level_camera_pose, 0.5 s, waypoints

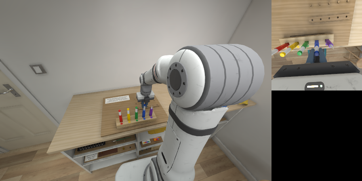R 63 492 448, 0 100 1, 97 0 23, 15. Base. Camera 679, 0 62 79, 100 0 0
R516623362500600501597500523015 B500500500

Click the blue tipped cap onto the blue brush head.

R516628362500600501597500523000
